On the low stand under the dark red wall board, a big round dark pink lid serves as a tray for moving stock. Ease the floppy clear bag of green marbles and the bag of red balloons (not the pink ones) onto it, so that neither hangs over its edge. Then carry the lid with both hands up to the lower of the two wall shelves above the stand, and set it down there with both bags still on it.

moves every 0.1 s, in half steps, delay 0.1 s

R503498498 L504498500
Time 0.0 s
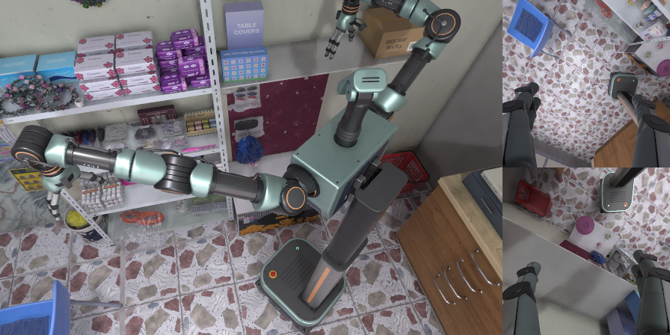C556 R594701535500600500429500430126t500425646i512574647m488574647e656651485 L380701363500600500571500570126t500575645i512426647m488426647e454673363

R503500498 L503500498
R502506499e497504502 L503506498e500506500
R502512499e496512500 L503512498e502512499
R503518498e497518499 L506518499e500520500
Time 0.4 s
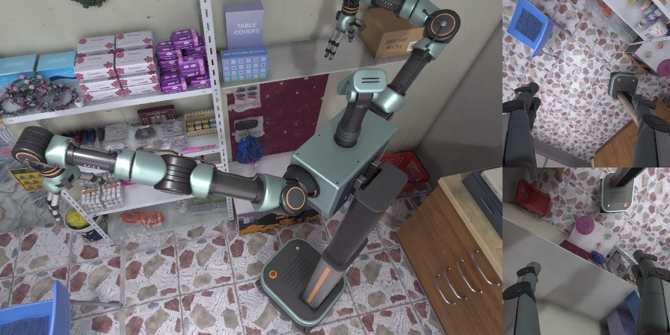C556 R594703535500600500429500430126t500425646i512574647m488574647e656652485 L380703363500600500571500570126t500575645i512426647m488426647e454674363

R503524498e497526499 L506524499e501528502
R503530498e497532499 L504530500e499534503
R502536499e498534501 L504536500e500534500
R502544499e499542503 L503544498e504534495
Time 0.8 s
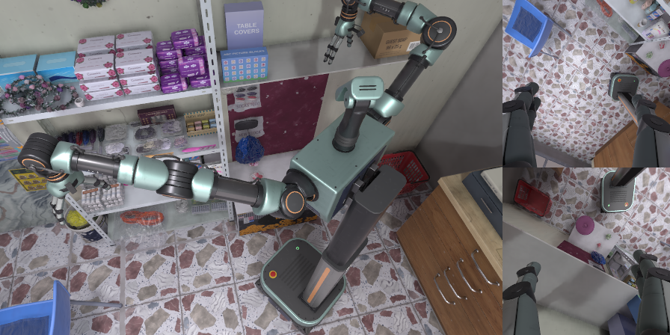C556 R594709535500600500429500430126t500425646i512574647m488574647e656657485 L380709363500600500571500570126t500575645i512426647m488426647e454680363

R503548498e500546504 L505546497e510522485
R503546498e500546504 L505546497e511520484
R503544498e499542503 L506542499e507528489
R503538498e497538502 L504538500e502538499
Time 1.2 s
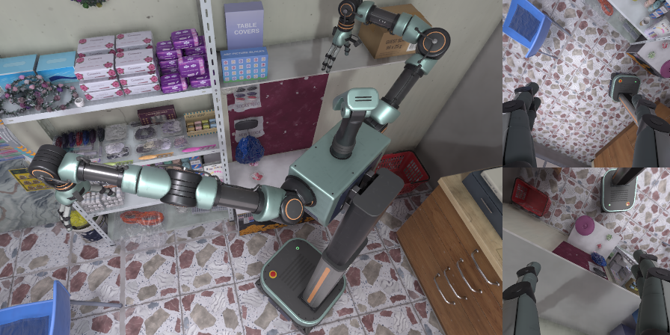C556 R594719535500600500429500430126t500425646i512574647m488574647e656667486 L380719363500600500571500570126t500575645i512426647m488426647e456685360

R503536498e496536500 L504536500e499542503
R502538499e497538499 L503538501e499542503
R502542499e498540501 L503540498e498542501
R502536499e497536499 L503536498e498542504
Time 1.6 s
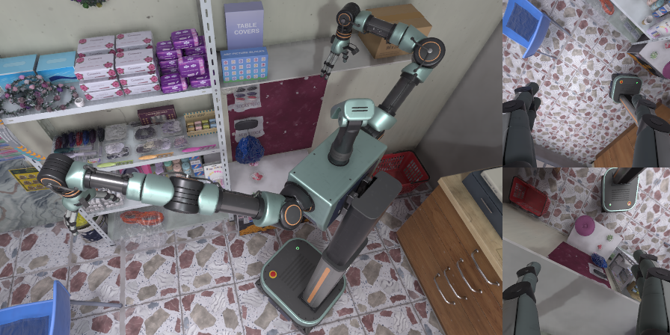C556 R594728535500600500429500430126t500425646i512574647m488574647e656676486 L380728363500600500571500570126t500575645i512426647m488426647e456694359

R503538498e498538501 L505538497e500540500
R503538498e497538499 L504536500e501540502
R503536498e497538499 L503536498e498544504
R504536500e497536499 L504536500e498544504
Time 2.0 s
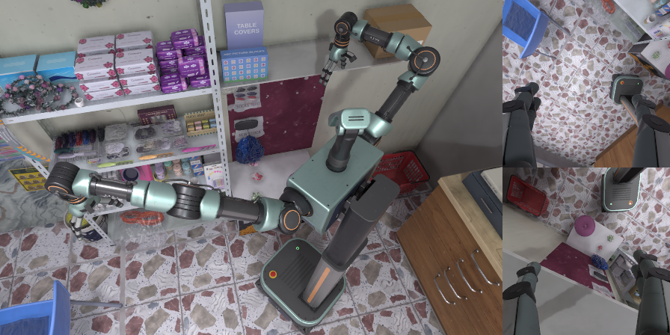C556 R594737535500600500429500430126t500425646i512574647m488574647e656685486 L381737363500600500571500570126t500575645i512426647m488426647e456702359

R503540501e498538501 L504540500e500540500
R502540499e497538499 L503538498e500542500
R503538498e497538499 L503536498e498544504
R503540498e498540501 L503540498e500540500
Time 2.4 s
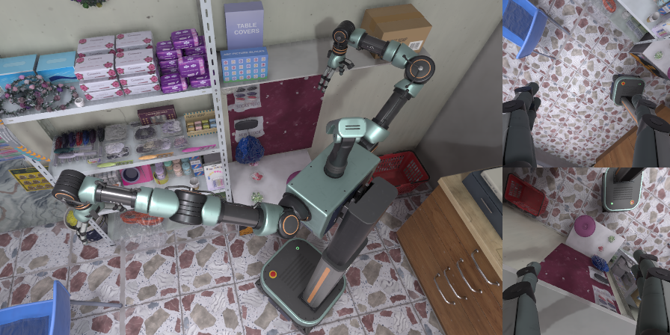C556 R594746535500600500429500430126t500425646i512574647m488574647e656694486 L381746363500600500571500570126t500575645i512426647m488426647e456711359

R502540499e498540501 L503542498e502538499
R502538499e497538499 L504538500e500540500
R503538498e497538499 L504536500e499542503
R503538498e497538499 L503536498e498544504
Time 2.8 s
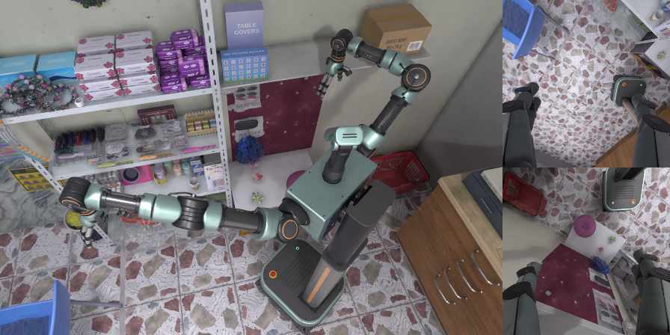C556 R594755535500600500429500430126t500425646i512574647m488574647e656703486 L381755363500600500571500570126t500575645i512426647m488426647e456720359

R502536499e497536499 L503536498e498544504
R502536499e497536499 L503538501e498542504
R502536499e497536499 L503536501e499540503
R503536498e497536499 L503536498e499540503
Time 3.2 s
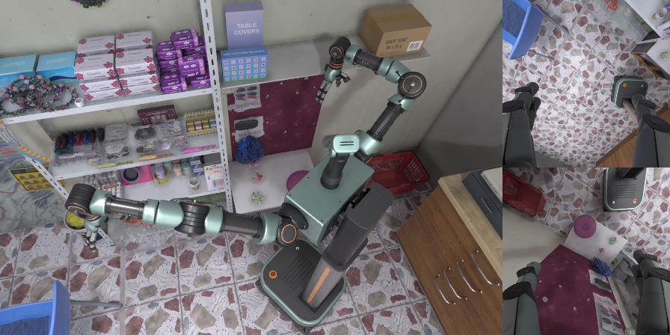C556 R594763535500600500429500430126t500425646i512574647m488574647e656711486 L381763363500600500571500570126t500575645i512426647m488426647e456729359

R503540498e498540501 L503538498e500540500
R503540498e498540501 L503538498e500542500
R502540499e498538501 L503538498e500540500
R502536499e497536499 L503536498e499540503
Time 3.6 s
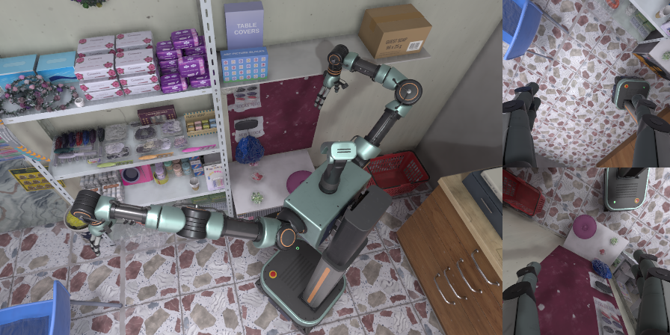C556 R594772535500600500429500430126t500425646i512574647m488574647e656720486 L381772363500600500571500570126t500575645i512426647m488426647e456737359

R502536499e497536499 L503536498e500538500
R503538498e497538499 L504538500e500540500
R503538498e497538499 L504538500e498544504
R502538499e497538499 L503538501e498546504
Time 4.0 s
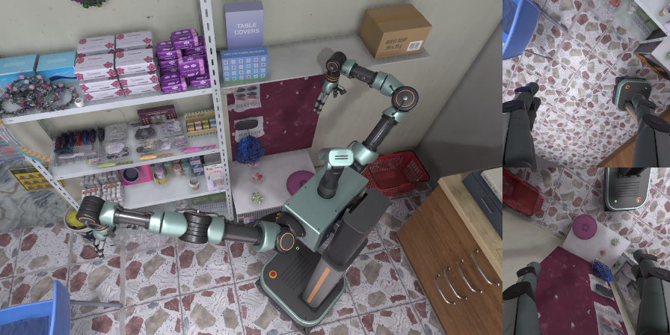C556 R594781535500600500429500430126t500425646i512574647m488574647e656729486 L381781363500600500571500570126t500575645i512426647m488426647e456746359

R502538499e498538501 L502538499e498540501
R502538499e498538501 L503538498e500538500
R502538499e498540501 L503538498e500540500
R502538499e497538499 L503536498e499542503
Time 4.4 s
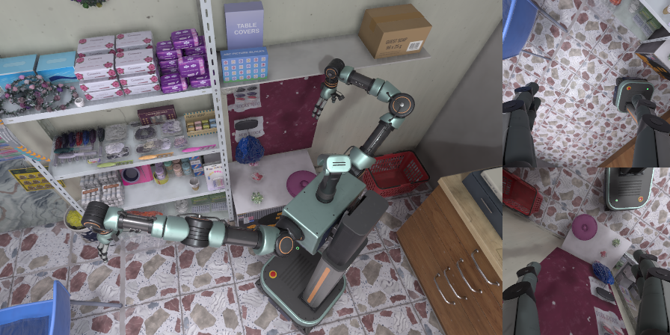C556 R594789535500600500429500430126t500425646i512574647m488574647e656737486 L381789363500600500571500570126t500575645i512426647m488426647e456755359

R502538499e498538501 L503536498e499542503
R503536498e497538499 L503536501e498544504
R503532498e495534496 L503532501e488562519
R502524499e491528494 L503524498e485568525
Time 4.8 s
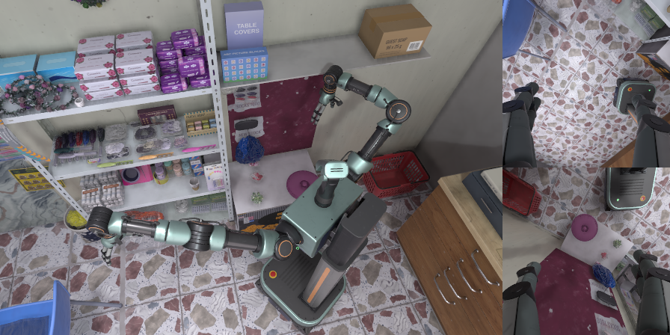C556 R594798535500600500429500430126t500425646i512574647m488574647e656746486 L381798363500600500571500570126t500575645i512426647m488426647e456764360

R500518500e493520497 L503518498e490544515
R502512499e497512499 L503512498e498518504
Le500506500
hold
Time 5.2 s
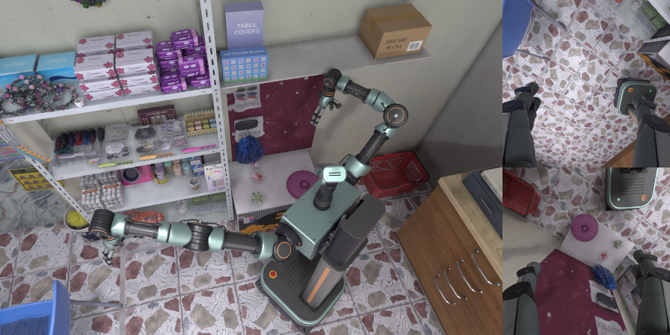C556 R594801535500600500429500430126t500425646i512574647m488574647e655751485 L381801363500600500571500570126t500575645i512426647m488426647e454773363

L502500499
hold
hold
hold
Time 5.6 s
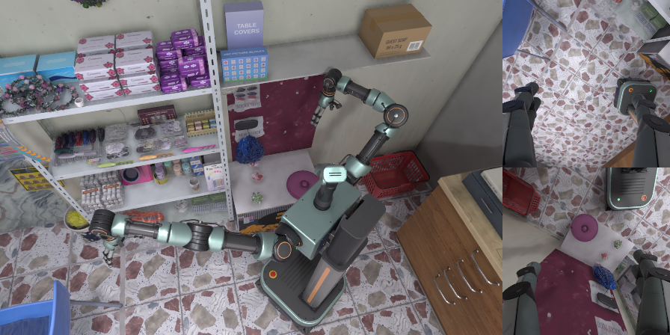C556 R594801535500600500429500430126t500425646i512574647m488574647e655751485 L381801363500600500571500570126t500575645i512426647m488426647e454774363

R503504498 L503504498e500504500
R502516499e498518501 L503516498e500516500
R502532499e498532501 L504530500e502530499
R502544499e499542503 L503544501e504534495
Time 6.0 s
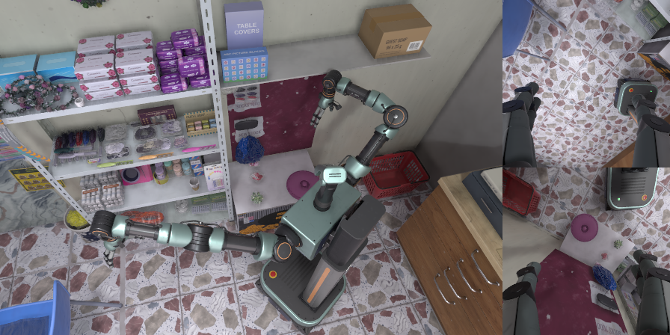C556 R594804535500600500429500430126t500425646i512574647m488574647e656753485 L381804363500600500571500570126t500575645i512426647m488426647e454775363

R502552499e503548505 L503552501e514514477
R502548499e502546503 L503548498e512518481
R503538498e498538501 L505534497e502534496
R502538499e498540501 L503538498e500540500
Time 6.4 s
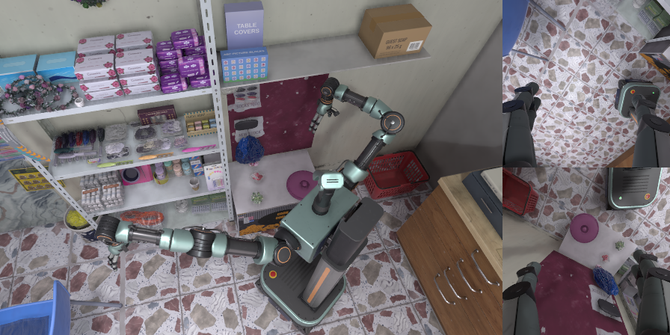C556 R594815535500600500429500430126t500425646i512574647m488574647e656763486 L381815363500600500571500570126t500575645i512426647m488426647e456780359

R502538499e497538499 L503538501e499540503
R502540499e498540501 L502540499e499542503
R502536499e497538499 L503536501e499542503
R502536499e497536499 L503534498e498542504
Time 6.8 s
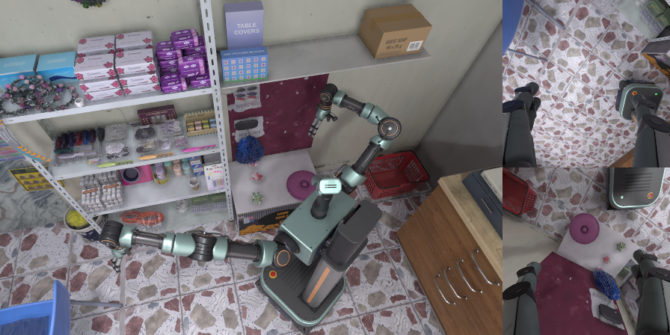C556 R594824535500600500429500430126t500425646i512574647m488574647e656772486 L381824363500600500571500570126t500575645i512426647m488426647e456789359

R503530498e495534496 L503528498e486564520
R502518499e492522495 L502518499e485560525
Le492528514
hold
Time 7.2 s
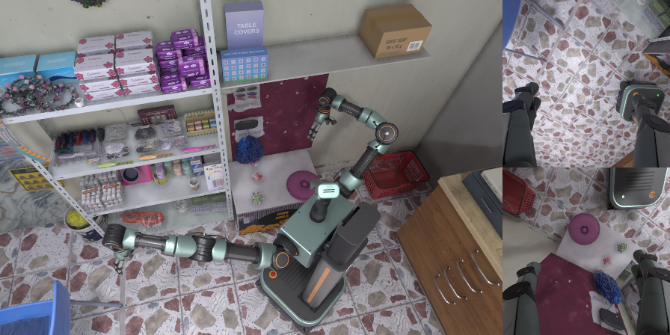C556 R594829535500600500429500430126t500425646i512574647m488574647e656779485 L381829363500600500571500570126t500575645i512426647m488426647e454801362

hold
hold
hold
hold
R496504498499498503500
